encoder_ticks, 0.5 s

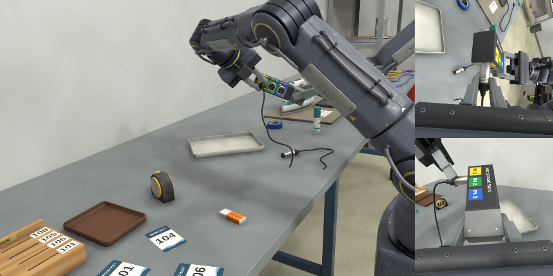R joints 28 19 28 123 117 30 17, 524 -109 997, 74 62 -26, 64 -76 0, 56. L joints -2 44 15 58 22 81 -27, 563 8 1047, -13 -77 -63, -56 -46 69, 18. Torso joints 433. Camera -72 819 1229, 70 -65 -31, -70 -72 -7
2367,2261,2367,3453,3378,2385,2238,56,2020,2549,2217,2707,2293,2964,1737,18,433

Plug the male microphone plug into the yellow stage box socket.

2374,2267,2370,3450,3336,2402,2239,46,2012,2561,2218,2690,2295,2957,1743,0,433
